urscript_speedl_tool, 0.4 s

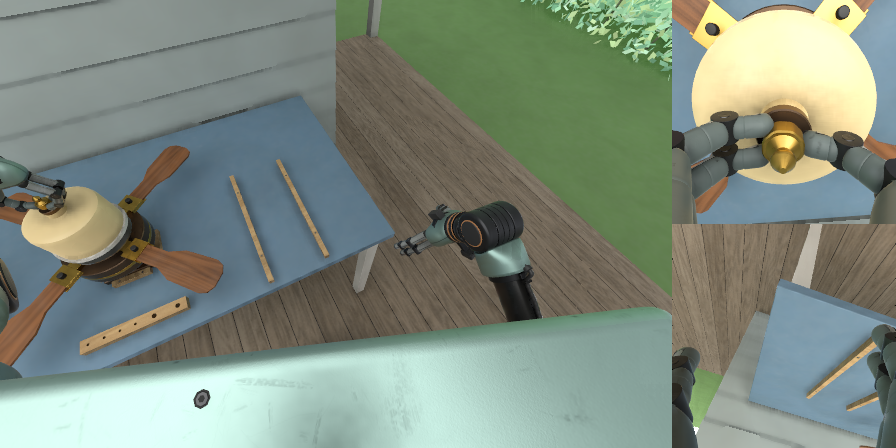R 215 579 322, -15 87 47, -71 23 -67, 126, tips 0 -75 146, 12 74 147, -12 74 147. L -667 510 342, 0 100 0, -96 0 -29, 18, tips 0 19 129, 12 -15 131, -12 -16 129. Base. Camera 800, 0 87 50, 100 0 0

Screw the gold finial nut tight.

speedl(in_tool([0.000, 0.000, 0.000, 0.00, 0.00, 0.00]), a=5) # right
rq_move(0) # right
set_thumb([0.000, 0.000, 0.000]) # right
set_index([0.000, 0.000, 0.000]) # right
set_middle([0.000, 0.000, 0.000]) # right
speedl(in_tool([0.000, 0.000, 0.000, -0.01, 0.00, 0.92]), a=5) # left
rq_move(250) # left
set_thumb([0.000, 0.000, 0.000]) # left
set_index([0.000, 0.000, 0.000]) # left
set_middle([0.000, 0.000, 0.000]) # left
set_base([0.000, 0.000, 0.000])
